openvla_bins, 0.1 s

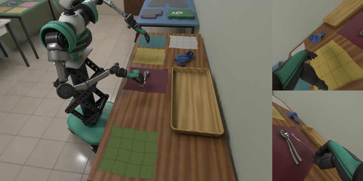R 32 -64 1319, 48 66 58, 87 -46 -20, 0, tips 16 39 124, 20 54 125, 4 50 124, -12 50 122, -27 50 109. L 50 -439 1642, 4 75 66, -99 -8 14, 96, tips 15 12 123, 21 -106 124, 4 -106 125, -13 -107 122, -28 -104 102. Base. Camera 1680, -3 -75 -66

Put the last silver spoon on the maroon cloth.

128 123 136 127 127 125 0 128 128 128 128 128 128 128 128 128 128 128 128 128 128 128 128 128 128 128 128 128 255 128 128 128 128 128 128 128 128 128 128 128 128 128 128 128 128 128 128
